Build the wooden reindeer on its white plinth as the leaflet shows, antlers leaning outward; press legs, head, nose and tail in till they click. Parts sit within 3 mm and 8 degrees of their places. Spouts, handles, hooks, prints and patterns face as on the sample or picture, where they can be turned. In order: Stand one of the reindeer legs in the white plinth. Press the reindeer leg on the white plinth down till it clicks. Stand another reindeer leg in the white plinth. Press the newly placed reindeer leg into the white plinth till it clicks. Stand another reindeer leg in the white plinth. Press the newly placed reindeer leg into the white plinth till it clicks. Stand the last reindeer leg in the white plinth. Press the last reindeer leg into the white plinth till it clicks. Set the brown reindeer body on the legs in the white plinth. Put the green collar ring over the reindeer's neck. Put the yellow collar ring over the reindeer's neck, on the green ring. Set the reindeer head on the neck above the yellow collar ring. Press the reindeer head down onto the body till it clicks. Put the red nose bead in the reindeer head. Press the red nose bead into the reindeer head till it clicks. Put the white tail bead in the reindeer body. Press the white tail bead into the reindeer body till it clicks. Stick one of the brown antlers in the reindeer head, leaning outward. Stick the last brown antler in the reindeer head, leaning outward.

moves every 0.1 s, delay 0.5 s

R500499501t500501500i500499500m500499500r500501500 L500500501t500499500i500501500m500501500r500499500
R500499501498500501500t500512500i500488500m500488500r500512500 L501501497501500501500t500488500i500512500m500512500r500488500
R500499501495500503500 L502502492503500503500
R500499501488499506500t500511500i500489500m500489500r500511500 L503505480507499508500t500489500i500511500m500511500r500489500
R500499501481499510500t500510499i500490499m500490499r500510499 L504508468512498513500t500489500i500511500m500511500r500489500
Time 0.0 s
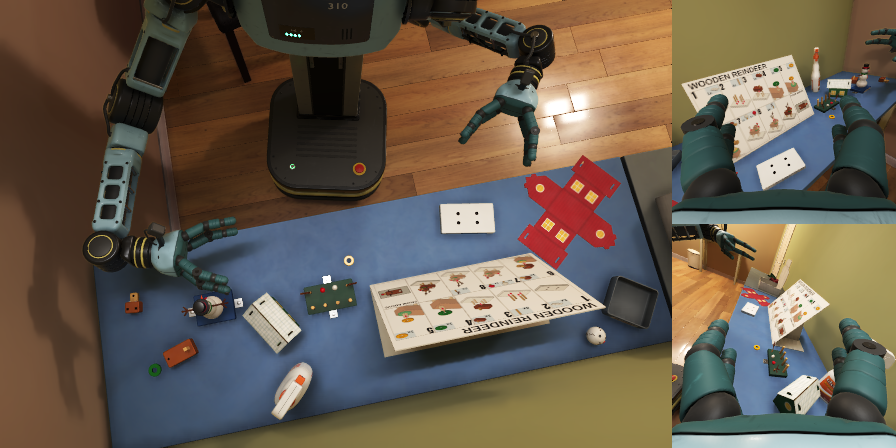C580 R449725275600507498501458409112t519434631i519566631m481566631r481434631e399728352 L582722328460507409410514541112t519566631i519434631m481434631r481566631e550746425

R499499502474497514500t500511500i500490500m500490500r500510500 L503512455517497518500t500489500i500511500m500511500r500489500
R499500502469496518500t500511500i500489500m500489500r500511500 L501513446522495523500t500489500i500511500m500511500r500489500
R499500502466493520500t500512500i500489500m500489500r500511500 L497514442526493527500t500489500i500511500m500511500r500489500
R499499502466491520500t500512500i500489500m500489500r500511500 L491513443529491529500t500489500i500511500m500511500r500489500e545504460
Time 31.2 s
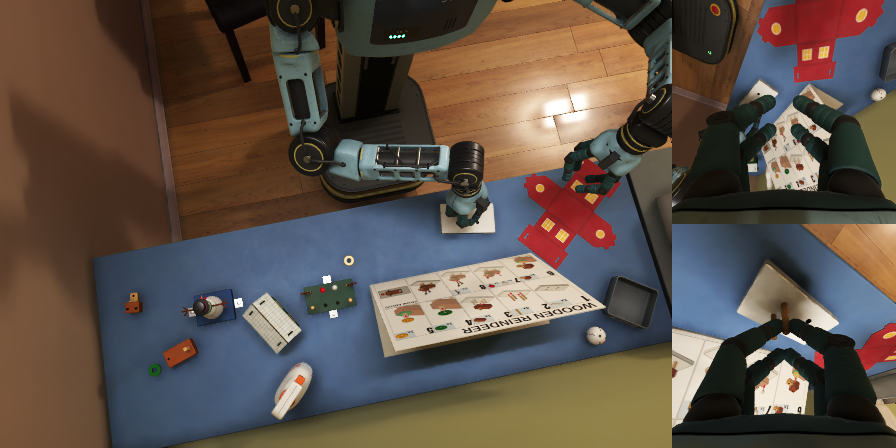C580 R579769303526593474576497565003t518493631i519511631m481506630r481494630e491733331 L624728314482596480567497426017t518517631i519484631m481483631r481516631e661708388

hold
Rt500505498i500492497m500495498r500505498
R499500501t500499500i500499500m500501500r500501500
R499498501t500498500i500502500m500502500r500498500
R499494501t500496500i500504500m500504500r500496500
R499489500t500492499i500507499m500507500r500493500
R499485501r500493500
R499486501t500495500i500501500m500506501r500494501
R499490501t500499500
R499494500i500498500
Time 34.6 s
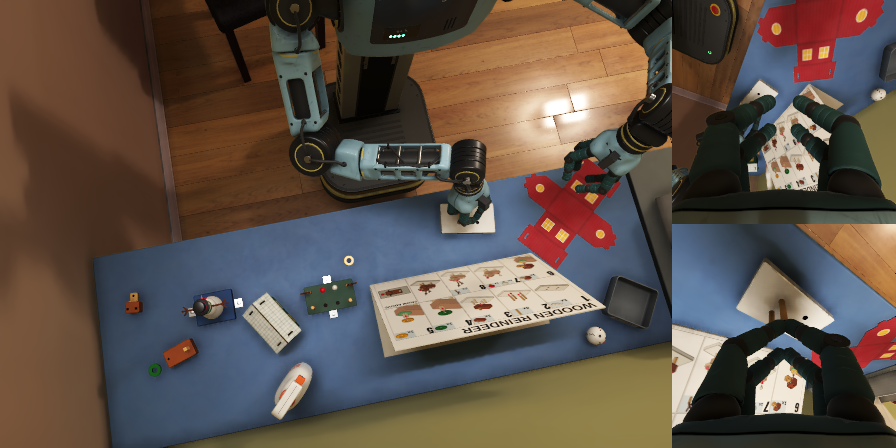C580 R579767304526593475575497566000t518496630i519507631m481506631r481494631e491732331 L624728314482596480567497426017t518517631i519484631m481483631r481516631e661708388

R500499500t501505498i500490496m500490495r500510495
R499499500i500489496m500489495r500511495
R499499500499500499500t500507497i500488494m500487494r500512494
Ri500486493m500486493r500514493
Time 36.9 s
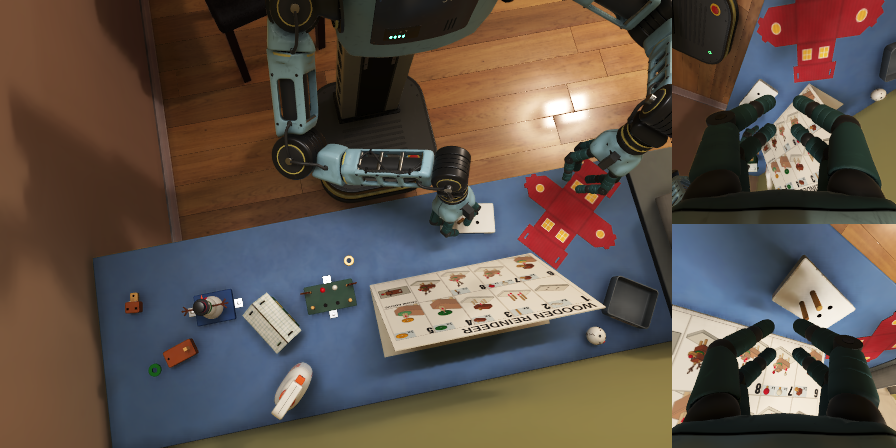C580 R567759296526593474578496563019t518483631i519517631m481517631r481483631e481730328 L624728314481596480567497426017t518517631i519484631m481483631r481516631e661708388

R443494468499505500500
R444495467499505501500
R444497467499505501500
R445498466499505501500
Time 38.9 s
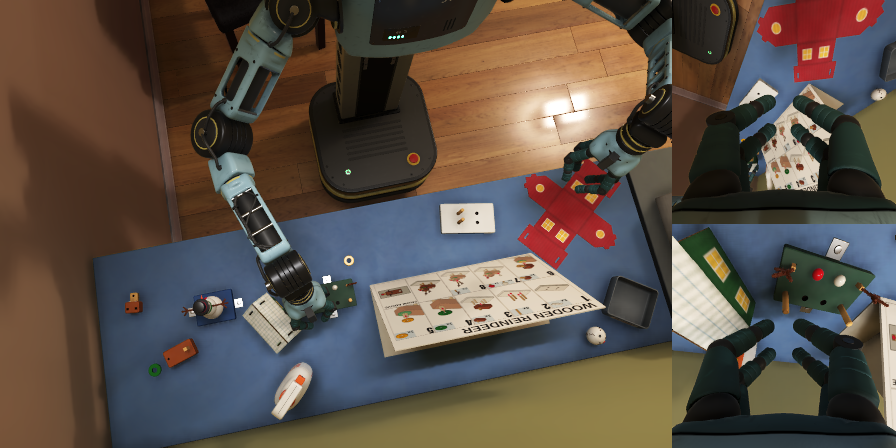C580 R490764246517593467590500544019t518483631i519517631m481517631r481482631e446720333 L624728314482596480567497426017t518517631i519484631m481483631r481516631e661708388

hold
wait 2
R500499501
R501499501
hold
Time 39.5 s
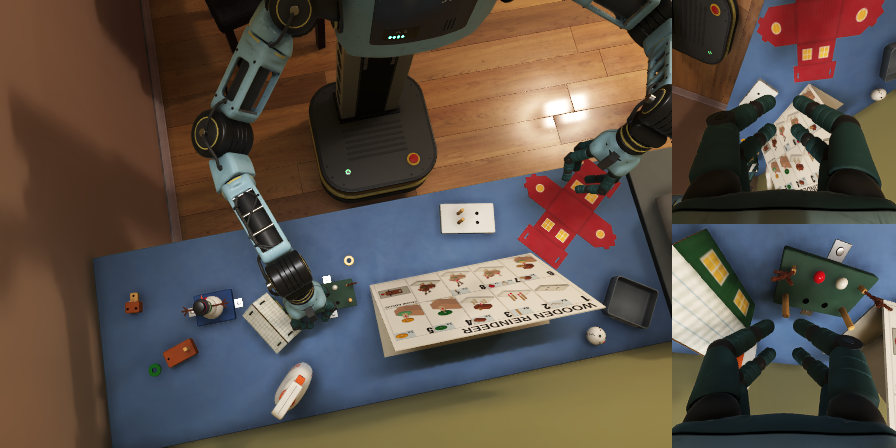C580 R490765246516593467590500544019t518483631i519517631m481517631r481482631e446720333 L624728314482596480567497426017t518517631i519484631m481483631r481516631e661708388

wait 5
R500501501
R500504501499500500500
R500507502
R500510502
R500510502
R500510501500501500500
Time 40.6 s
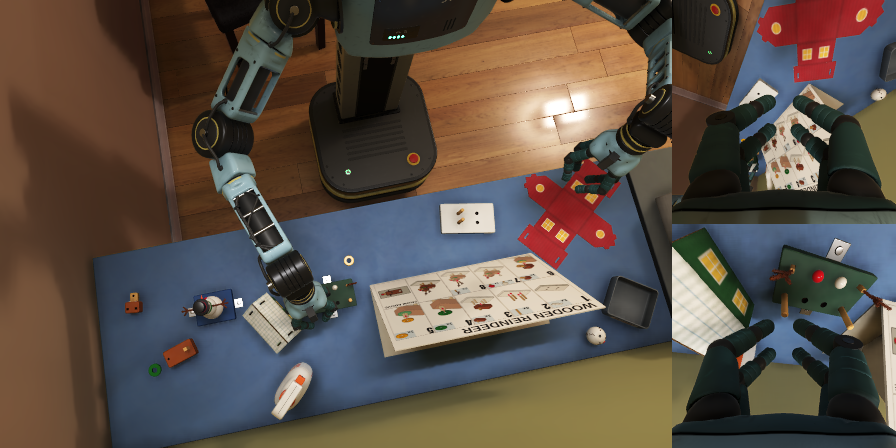C580 R490765246516593467590500544019t518483631i519517631m481517631r481482631e446720333 L624728314482596480567497426017t518517631i519484631m481483631r481516631e661708388

R500508501
R500506501
hold
hold
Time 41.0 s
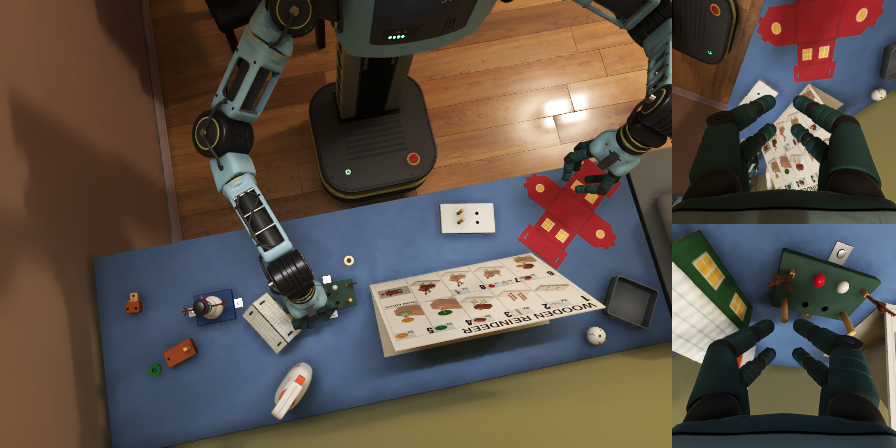C580 R490767246516593466590500544019t518483631i519517631m481517631r481482631e446721334 L624728314482596480567497426017t518517631i519484631m481483631r481516631e661708388

hold
hold
hold
hold
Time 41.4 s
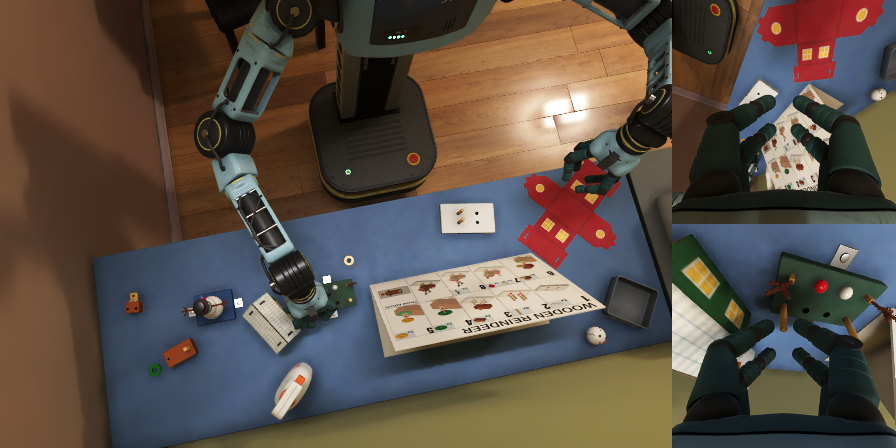C580 R490770246516593466590500543019t518483631i519517631m481517631r481482631e447722334 L624728314482596480567497426017t518517631i519484631m481483631r481516631e661708388

hold
R499500500t500505500i500495500m500495500r500506500
R499500500500499499500
R500500500i500495500m500495500
R500500501t500505500i500495500m500495500r500506500
Rt500505500i500495500m500495500r500506500
Ri500495500m500495500r500506500
Rt500499500i500499500m500495500r500506500
Ri500500499m500495500
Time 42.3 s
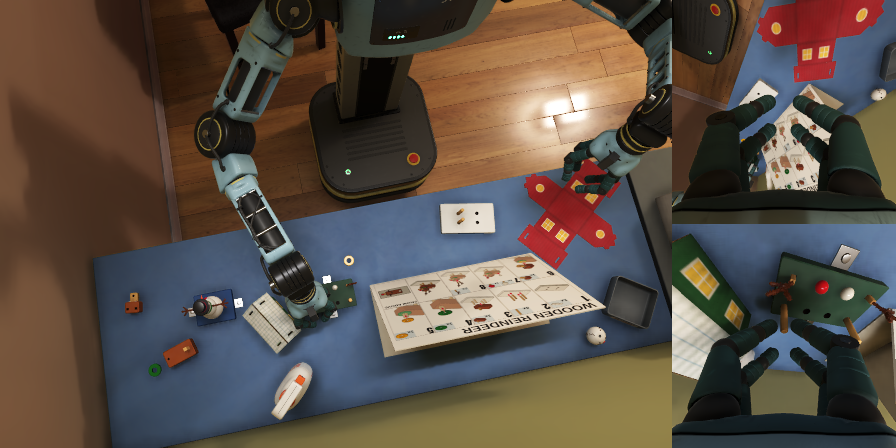C580 R490771246517593466590500544011t518487631i519514631m481514631r481487631e447722334 L624728314482596480567497426017t518517631i519484631m481483631r481516631e661708388

Rt500505498i500493497m500496498r500505498
Rt500509497i500489495m500491495r500509495
Rt500511496i500485494m500488493r500513493
Rr500512493
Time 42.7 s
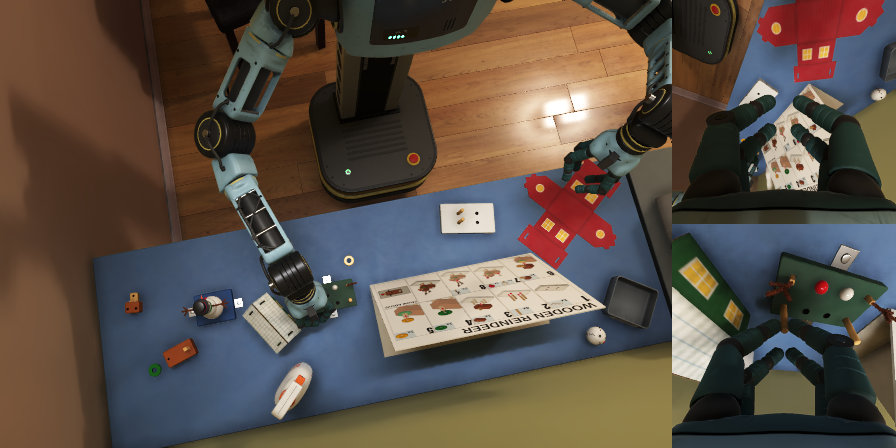C580 R490771246517593466590499544006t518490632i519511632m481508631r481493632e447722334 L624728314482596480567497426017t518517631i519484631m481483631r481516631e661708388

R500497501
R500495501
R500489501
R500484501
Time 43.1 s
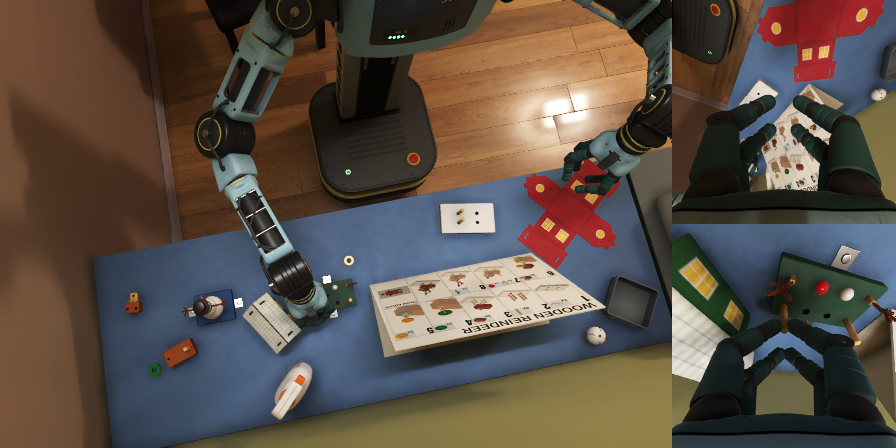C580 R490771246517593466590499544004t518491631i519511631m481507631r481495631e447722334 L624728314482596480567497426017t518517631i519484631m481483631r481516631e661708388

R500475501
R502469502
R508465507500499500500
R516466512500497500500
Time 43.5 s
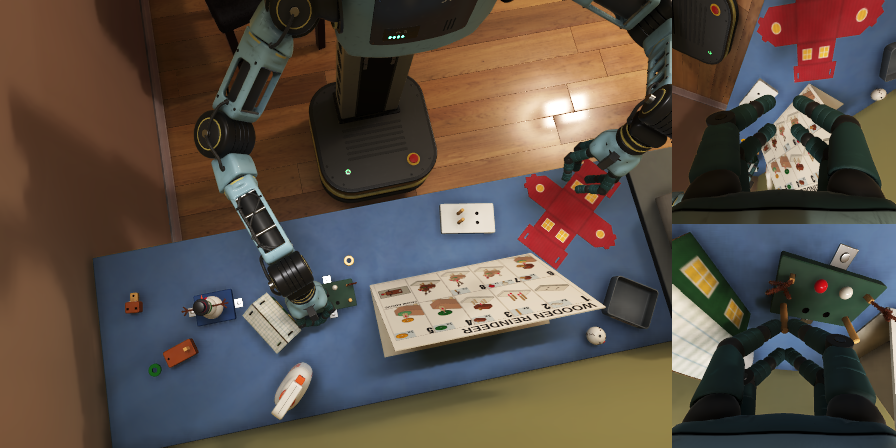C580 R490770246517593466590499544003t518491631i519510631m481507630r481495630e447722334 L624728314482596480567497426017t518517631i519484631m481483631r481516631e661708388

R527469520500495500500
R537474526500493501500
R546479531501492501500
R552483533501491500500
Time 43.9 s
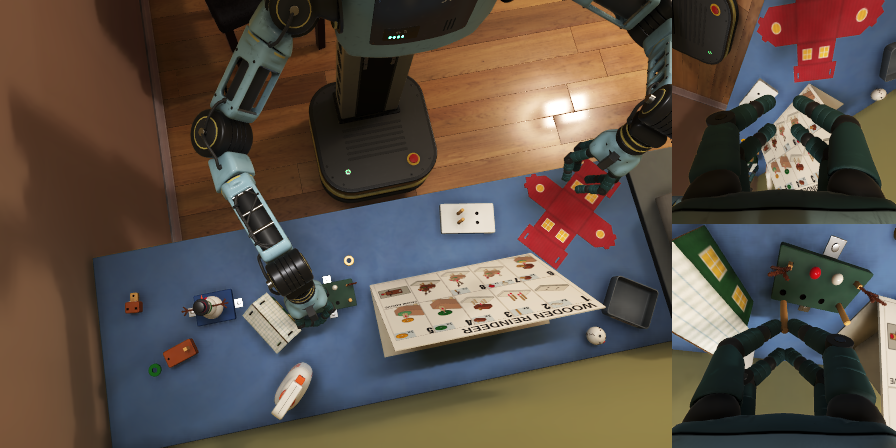C580 R491760247517592466590499544003t518491631i519510631m481507630r481495630e446719333 L624728314482596480567497426017t518517631i519484631m481483631r481516631e661708388

R556487533501491500500
R558491533501490500500
R559494532501490500500
R559496531501491500500
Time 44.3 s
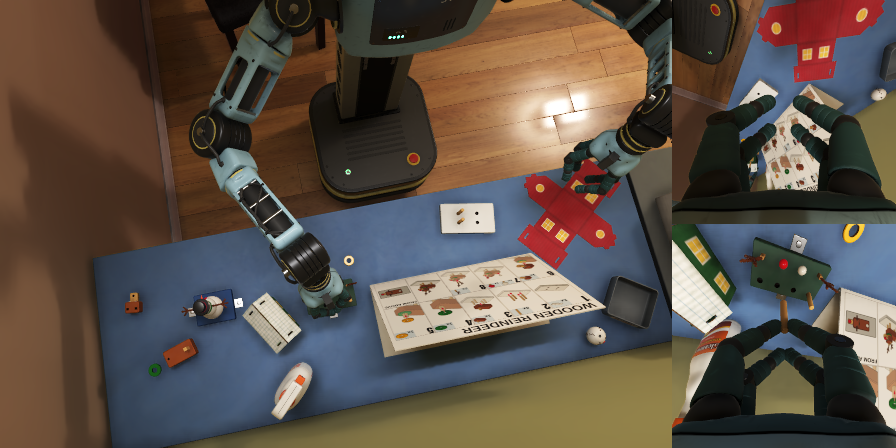C580 R502750255519593467586501550003t518491631i519510631m481507630r481495630e447718332 L624728314482596480567497426017t518517631i519484631m481483631r481516631e661708388

R559498530500491499500
R560500530500491499500
R560501530500491499500
R559503530500491500500
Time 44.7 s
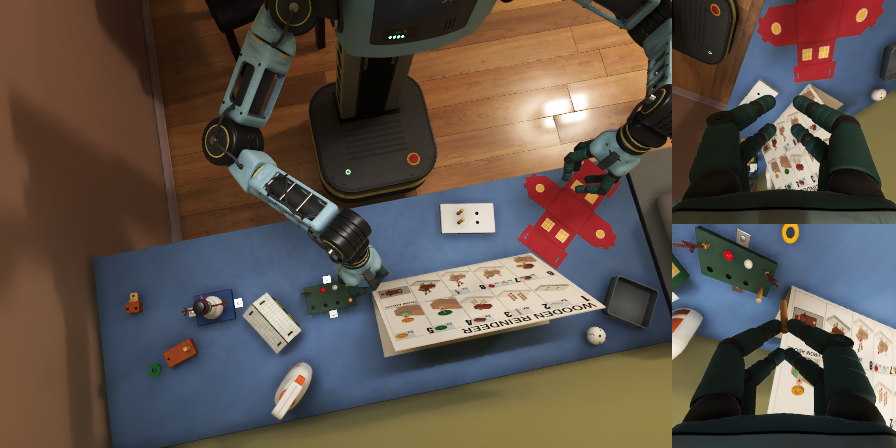C580 R520747264521593470581500558003t518491631i519510631m481507630r481495630e452719329 L624728314482596480567497426017t518517631i519484631m481483631r481516631e661708388

R559505529500491499500
R559506529500491499500
R559508529500492499500
R558509529500492499500
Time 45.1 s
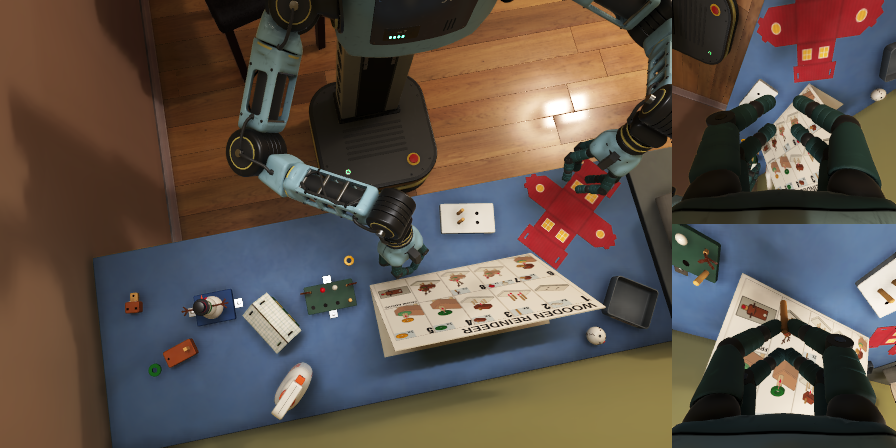C580 R541747274524593472575500567003t518491631i519510631m481507630r481495630e463721325 L624728314482596480567497426017t518517631i519484631m481483631r481516631e661708388

R557511529500492499500
R554513528499492499500
R547518525499493499500
R537522521499494499500
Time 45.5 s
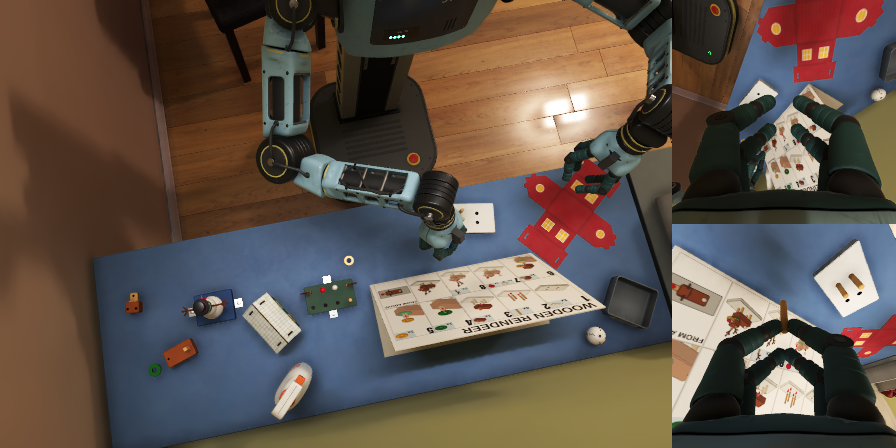C580 R565749285527593476566500575003t518491631i519510631m481507630r481495630e481723323 L624728314482596480567497426017t518517631i519484631m481483631r481516631e661708388

R524525515500496499500
R513526509
R505523504500499499500
R501516502
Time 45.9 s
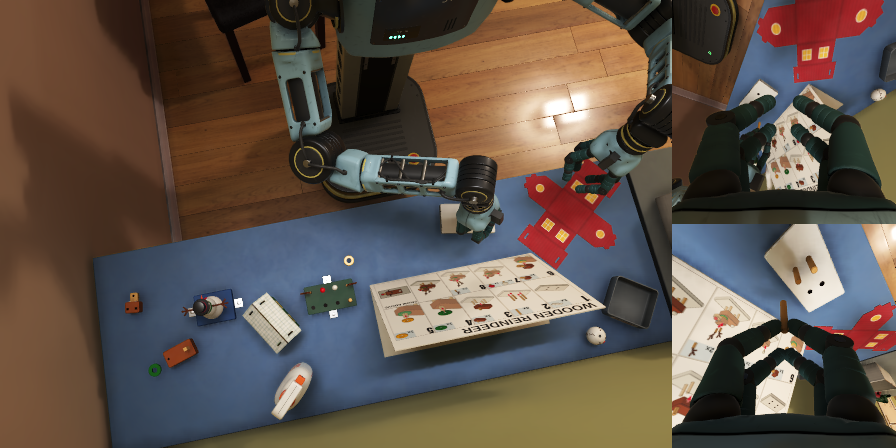C580 R582753294529593478560500580003t518491631i519510631m481507630r481495630e493723324 L624728314482596480567497426017t518517631i519484631m481483631r481516631e661708388

R499509501
hold
hold
hold
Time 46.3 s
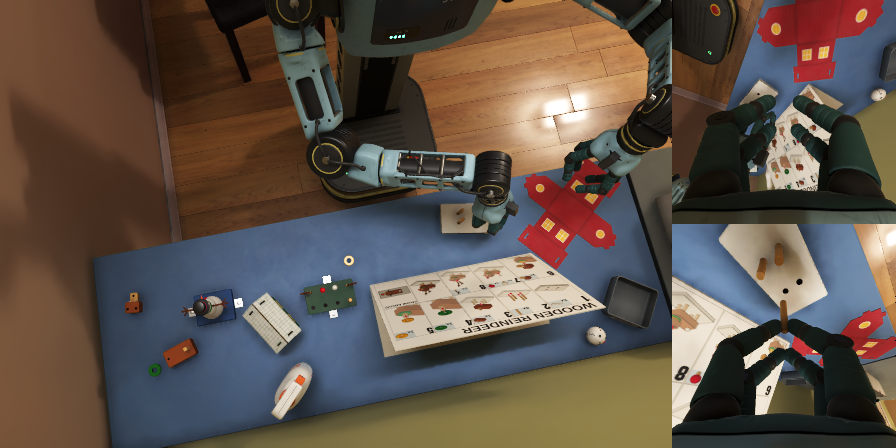C580 R591762298531593479556500583003t518491631i519510631m481507630r481495630e500724327 L624728314482596480567497426017t518517631i519484631m481483631r481516631e661708388

hold
hold
hold
hold
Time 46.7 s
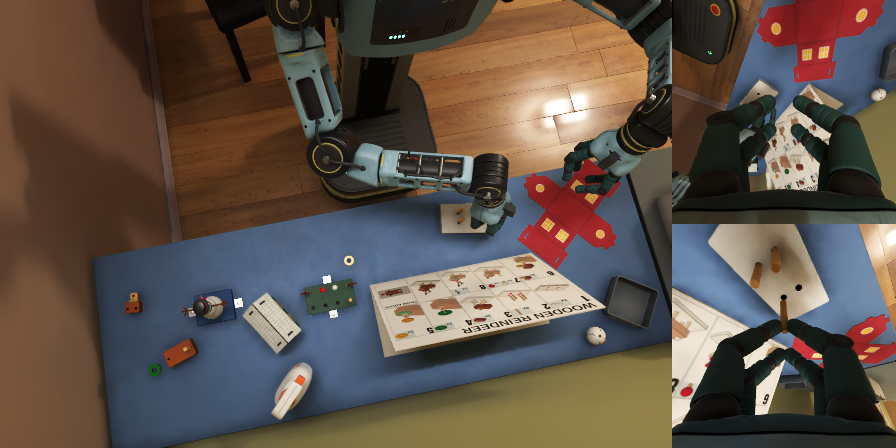C580 R591765298531593479556500583003t518491631i519510631m481507630r481495630e500726328 L624728314482596480567497426017t518517631i519484631m481483631r481516631e661708388

hold
hold
R498500500
hold
hold
R499499501
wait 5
R499500501
R499501500501500499500
R500503500
R500505500502500499500
R500506500
R499507501501500499500
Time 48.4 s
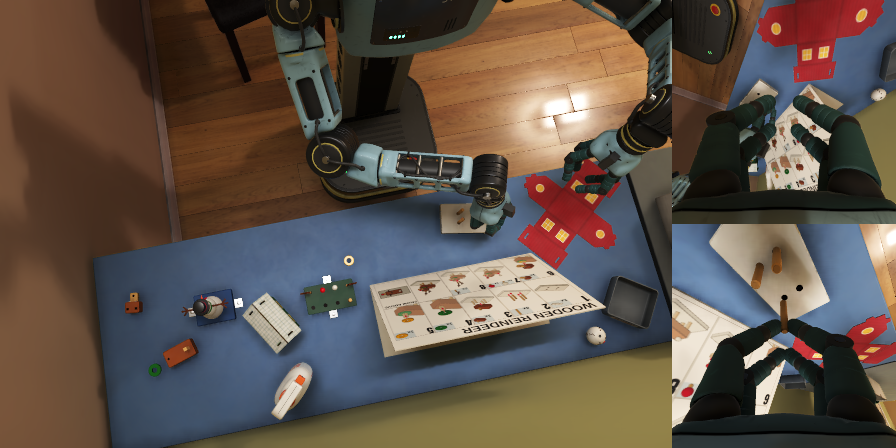C580 R591765298531593479556500583003t518491631i519510631m481507630r481495630e500726328 L624728314482596480567497426017t518517631i519484631m481483631r481516631e661708388

R499507501
R498507501
R499505500
R499504500
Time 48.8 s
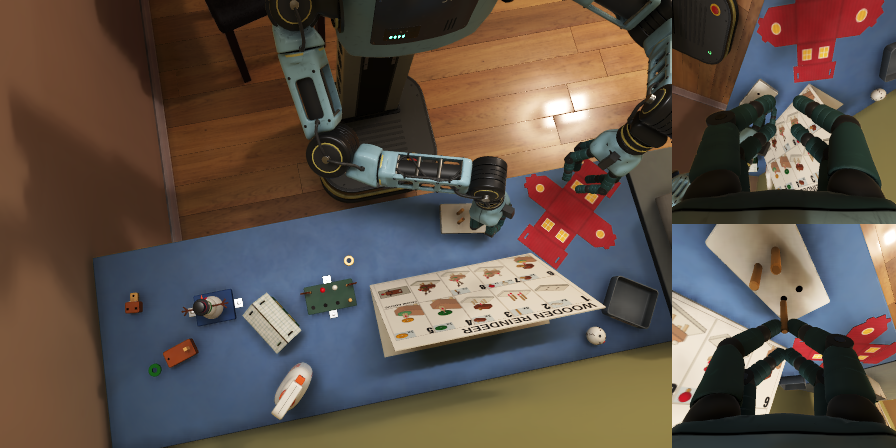C580 R591767298532593481556498583003t518491631i519510631m481507630r481495630e500726328 L624728314482596480567497426017t518517631i519484631m481483631r481516631e661708388

hold
R499502501
hold
hold
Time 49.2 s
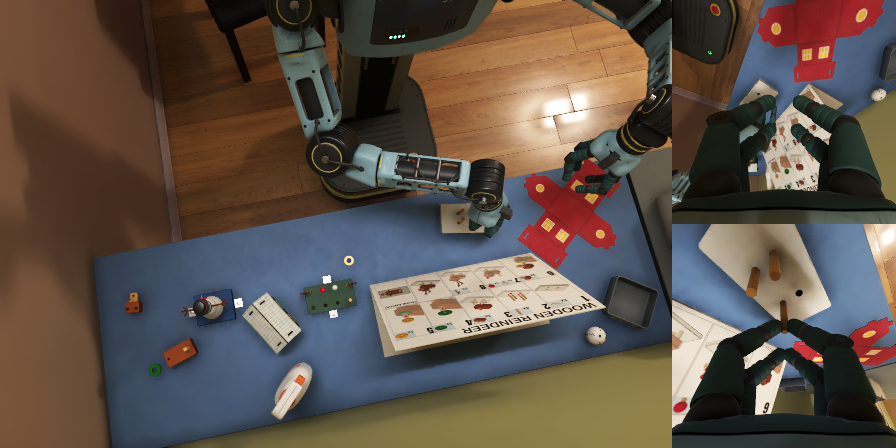C580 R591769298533593481556497583003t518491631i519510631m481507630r481495630e500727328 L624728314482596480567497426017t518517631i519484631m481483631r481516631e661708388

hold
hold
hold
Rt500506498i500489495m500492496r500508496
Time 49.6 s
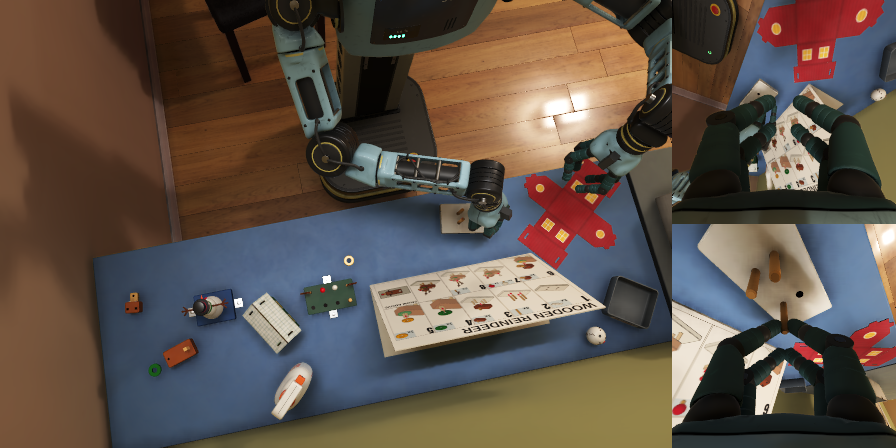C580 R591769298533593481556497583003t518491631i519510631m481507630r481495630e500727329 L624728314482596480567497426017t518517631i519484631m481483631r481516631e661708388

R499500500t500502500i500496499m500497499r500503499
R499497500t500499500i500501500m500501500r500499500
R499493500t500497500i500503500m500503500r500497500
R499488501t500495500i500505500m500505500r500495500
R499485501t500493499i500506499m500507500r500491500
R499486501t500496499i500504499
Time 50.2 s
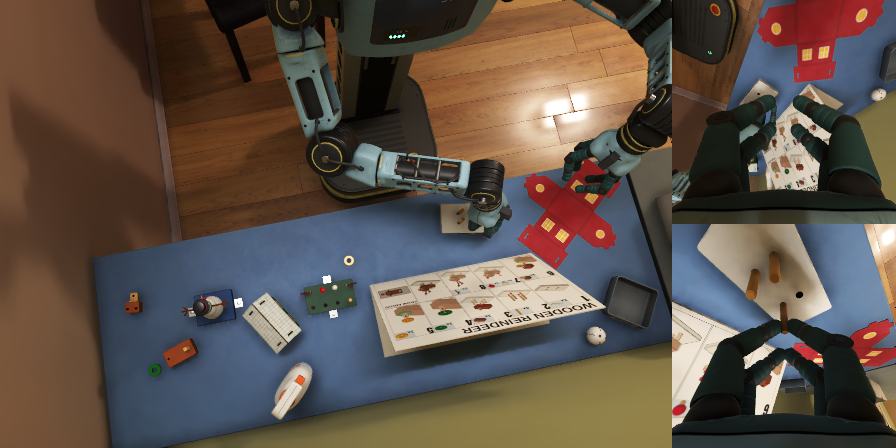C580 R591769298533593481556497583003t518491631i519510631m481507630r481495631e500727329 L624728314482596480567497426017t518517631i519484631m481483631r481516631e661708388

R499489501t500498500i500501500
Rm500502500r500497500
hold
Rm500501500
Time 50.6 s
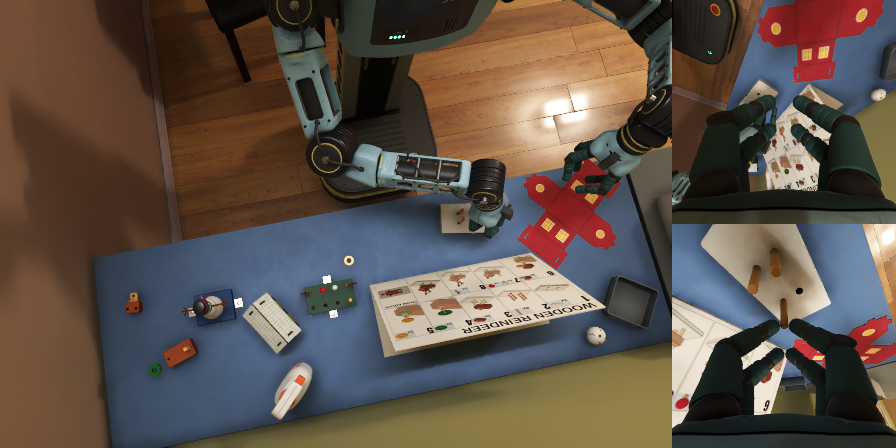C580 R591766298533593481556497583013t518486631i519515631m481511631r481490631e500726328 L624728314482596480567497426017t518517631i519484631m481483631r481516631e661708388

hold
hold
hold
hold
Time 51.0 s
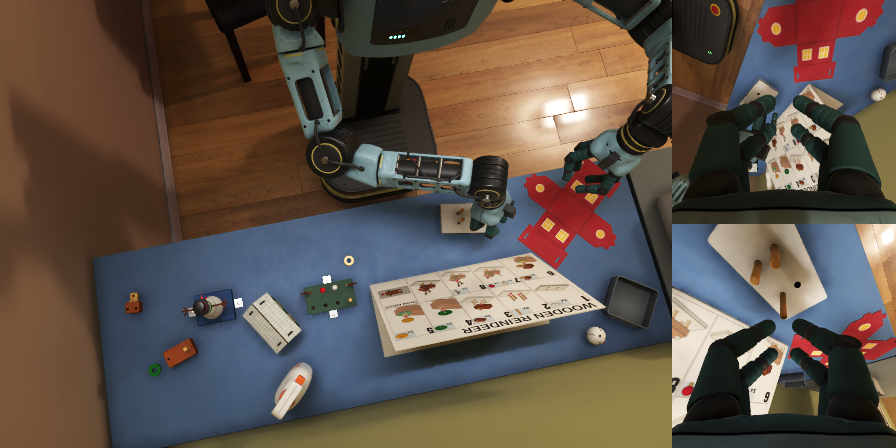C580 R591764298533593481556497583016t518484631i519516631m481516631r481484631e500726327 L624728314482596480567497426017t518517631i519484631m481483631r481516631e661708388

Rt501505500i500494500m500496500r500505500
R499500501
R499501501t500505500i500494500m500496500
Rt500505500i500494500m500496500r500505500
R499501501t500505500i500494500m500496500r500505500
R499501501t500505500i500494500m500496500r500505500
R499502501t500505500m500496500r500505500
R499504501m500496500
R499505501t500502499i500497499r500501500
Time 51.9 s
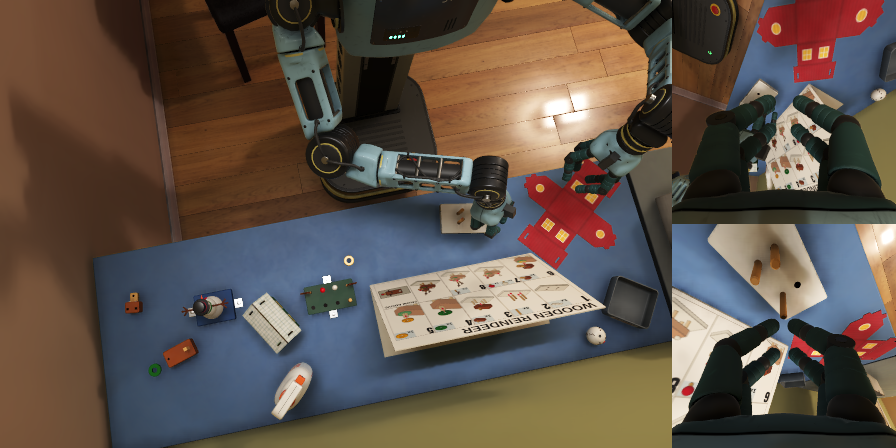C580 R591764298533593481556497583006t519489631i519510631m481512631r481489631e500726328 L624728314482596480567497426017t518517631i519484631m481483631r481516631e661708388

R499506501t500505498i500492497m500495498r500506498
R498507501t500507497i500487494m500491496r500509496
R498509500
R498510500
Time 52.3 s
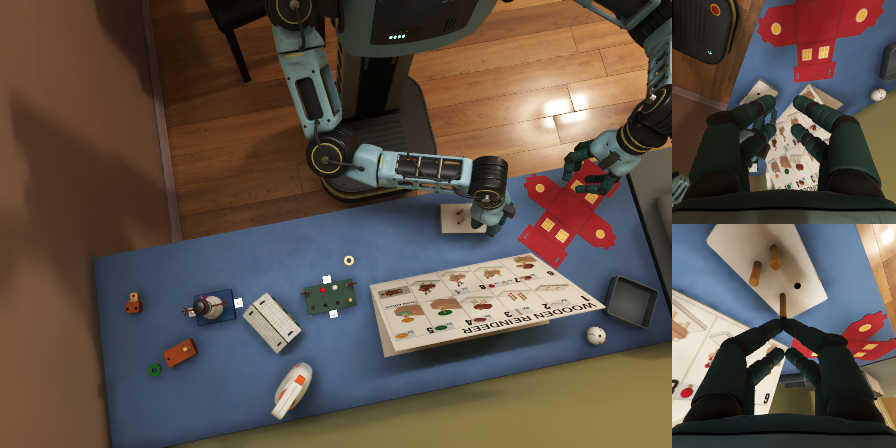C580 R591765298533593481556497583000t519493632i519507632m481508631r481494631e500726328 L624728314482596480567497426017t518517631i519484631m481483631r481516631e661708388

R498511500
R499508500
hold
R499505500
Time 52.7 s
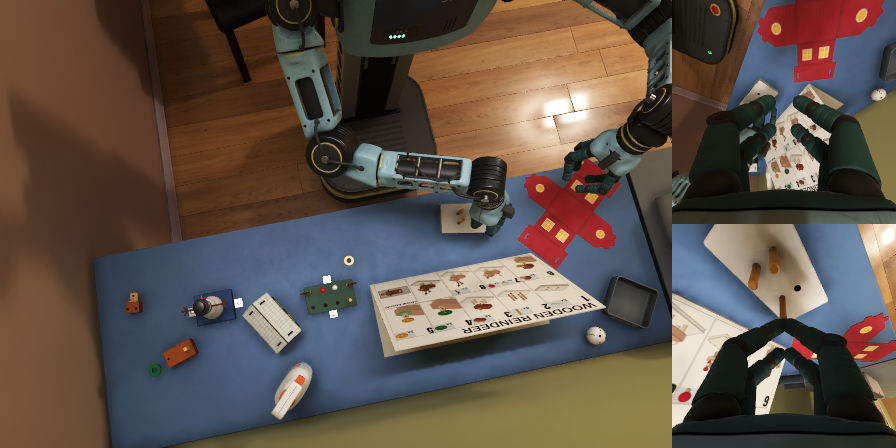C580 R591766298533593481556497583000t518494631i519506632m481507631r481494631e500726328 L624728314482596480567497426017t518517631i519484631m481483631r481516631e661708388

R499503500
R499500500
R500499500
hold
